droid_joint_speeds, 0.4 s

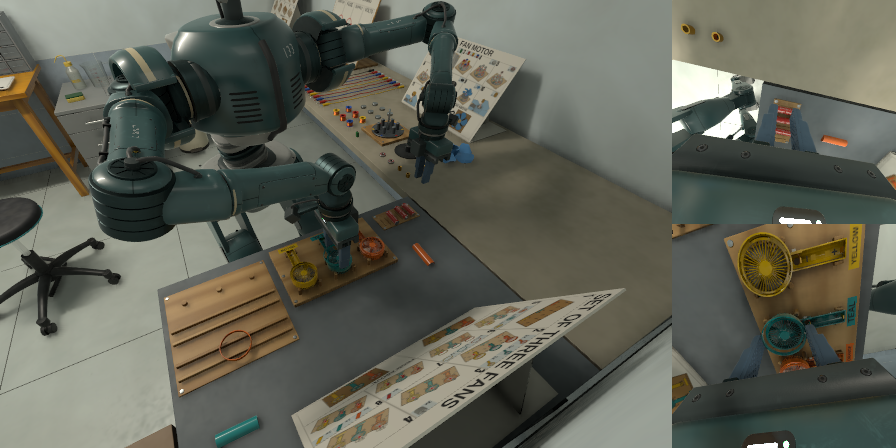R joints 92 23 -107 109 -94 73 12, 380 -46 58, 0 1 -100, -96 27 0, 59. L joints 111 67 -124 124 -91 73 130, 361 284 91, 0 -1 -100, 97 -25 0, 19. Torso joints 384. Base. Camera 730 -356 592, -54 48 -69, 67 74 -2

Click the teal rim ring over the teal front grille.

[-0.01, -0.07, -0.02, -0.05, 0.01, -0.02, 0.01, 0.56, 0.00, 0.00, 0.00, 0.00, 0.00, 0.00, 0.00, 0.83, 0.001, 0.000, 0.000, 0.000]
